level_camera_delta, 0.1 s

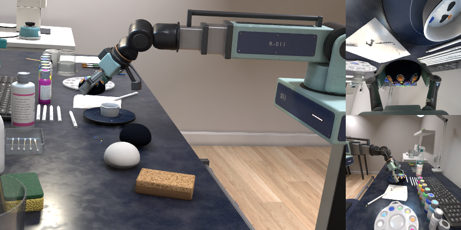R -207 356 1387, -60 77 23, -37 0 -93, 77. Camera 419, 3 29 96, 100 -10 0

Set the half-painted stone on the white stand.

R540486450500502500492
